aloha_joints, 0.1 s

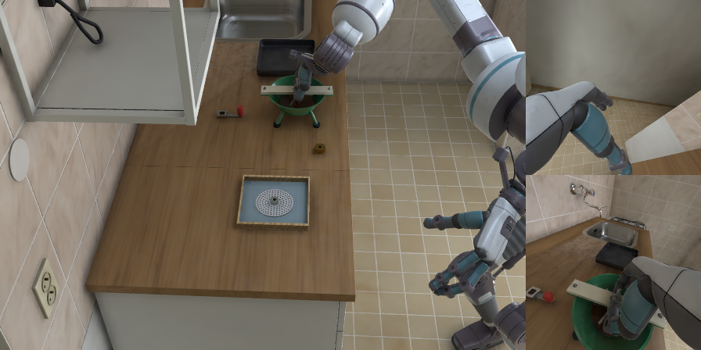R joints 38 120 -4 127 -99 96 -21, 540 -580 79, 31 -15 -94, -46 -89 -1, 14, tips 25 32 133, 26 79 135, 8 54 89. L joints 15 123 47 144 -112 75 -10, 622 199 219, 67 -46 -59, -45 -88 17, 119, tips 21 14 152, 30 -130 154, 6 -130 154. Torso joints 275. Base. Camera 1249 831 1216, -28 -67 -68, -91 41 -3
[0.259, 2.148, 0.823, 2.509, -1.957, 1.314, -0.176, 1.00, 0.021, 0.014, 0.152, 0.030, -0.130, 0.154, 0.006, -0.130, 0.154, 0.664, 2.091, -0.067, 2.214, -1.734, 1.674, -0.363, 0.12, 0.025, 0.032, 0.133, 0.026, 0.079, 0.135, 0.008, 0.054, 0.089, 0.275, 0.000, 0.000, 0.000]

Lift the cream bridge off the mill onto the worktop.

[0.259, 2.149, 0.824, 2.509, -1.957, 1.314, -0.175, 1.00, 0.021, 0.013, 0.152, 0.030, -0.130, 0.154, 0.006, -0.130, 0.154, 0.669, 2.092, -0.070, 2.213, -1.732, 1.675, -0.367, 0.00, 0.025, 0.043, 0.129, 0.028, 0.068, 0.130, 0.008, 0.054, 0.085, 0.275, 0.000, 0.000, 0.000]
